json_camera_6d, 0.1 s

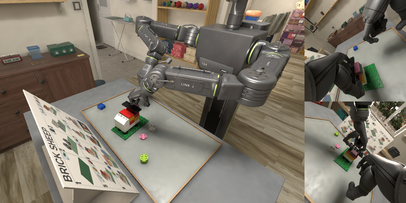R -27 -71 774, -1 81 59, -63 45 -64, 27, tips 13 12 90, 13 67 92, 5 37 62, -9 34 56, -18 33 50. L -59 16 686, 1 77 63, 93 23 -30, 28, tips 13 -12 91, 13 -68 93, 6 -36 62, -8 -34 55, -18 -33 50. Base. Camera 535, 1 -81 -59
{"right": {"position": [-0.027, -0.071, 0.774], "rotation": [0.779, 0.377, -0.502, -0.627, 0.449, -0.636], "gripper": 0.027, "thumb": [0.013, 0.012, 0.090], "index": [0.013, 0.067, 0.092], "middle": [0.005, 0.037, 0.062], "ring": [-0.009, 0.034, 0.056], "little": [-0.018, 0.033, 0.050]}, "left": {"position": [-0.059, 0.016, 0.686], "rotation": [0.375, -0.589, 0.716, 0.927, 0.230, -0.297], "gripper": 0.028, "thumb": [0.013, -0.012, 0.091], "index": [0.013, -0.068, 0.093], "middle": [0.006, -0.036, 0.062], "ring": [-0.008, -0.034, 0.055], "little": [-0.018, -0.033, 0.050]}, "base": [0.000, 0.000, 0.000]}

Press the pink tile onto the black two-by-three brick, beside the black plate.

{"right": {"position": [-0.027, -0.071, 0.774], "rotation": [0.779, 0.377, -0.502, -0.627, 0.449, -0.636], "gripper": 0.028, "thumb": [0.013, 0.012, 0.090], "index": [0.013, 0.067, 0.092], "middle": [0.005, 0.037, 0.062], "ring": [-0.009, 0.034, 0.055], "little": [-0.018, 0.033, 0.050]}, "left": {"position": [-0.058, 0.004, 0.678], "rotation": [0.377, -0.588, 0.716, 0.926, 0.228, -0.300], "gripper": 0.027, "thumb": [0.013, -0.012, 0.091], "index": [0.013, -0.067, 0.092], "middle": [0.006, -0.036, 0.062], "ring": [-0.008, -0.034, 0.055], "little": [-0.018, -0.033, 0.049]}, "base": [0.000, 0.000, 0.000]}
